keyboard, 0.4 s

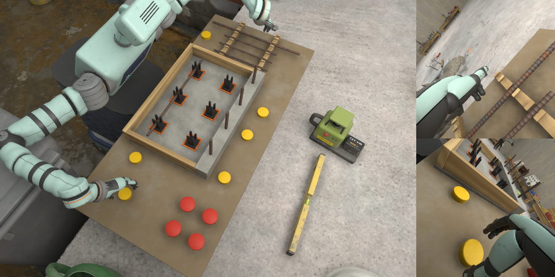R -290 977 319, 1 100 0, 85 0 53, 66, tips 12 0 105, 18 78 106, 3 78 106. L 246 948 1024, -5 99 -9, -49 -11 -86, 0, tips 54 -80 67, 20 -67 89, 4 -71 94. Base. Camera 1217, 0 88 47, 100 0 0

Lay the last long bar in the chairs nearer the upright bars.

R> x1 L> d2 f9 w4 q1
